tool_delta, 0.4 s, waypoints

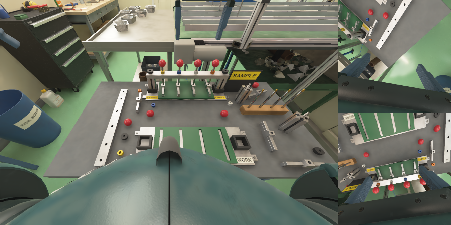R 86 116 384, 0 100 0, -100 0 0, 110. L -432 127 281, 25 93 28, -85 35 -40, 110. Base. Head 0 52. Camera 476, 0 78 62, 100 0 0

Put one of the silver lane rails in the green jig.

R500500500 L503458637521511495500 B500500500
